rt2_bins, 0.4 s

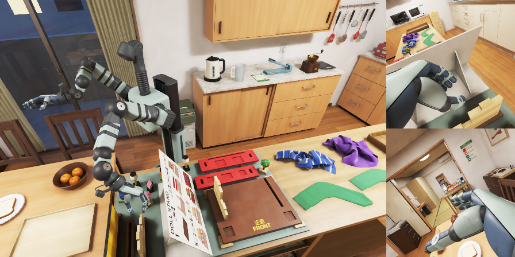R 586 -137 458, 87 49 -8, 49 -87 8, 81, tips 13 -10 103, 18 89 104, 3 90 105, -11 90 102. L 468 552 236, 26 46 -85, 86 -50 -1, 28, tips 12 -19 105, 18 -60 105, 3 -60 105, -10 -60 102. Base. Camera 570 1002 942, -53 -59 -62, -73 69 -3

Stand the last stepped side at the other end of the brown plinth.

0 128 128 128 128 128 128 0 128 128 128 128 128 128 128 128 128 128 128 128 138 126 84 133 124 128 166 128 128 128 128 128 128 128 128 128 128 128 128 128 128 128
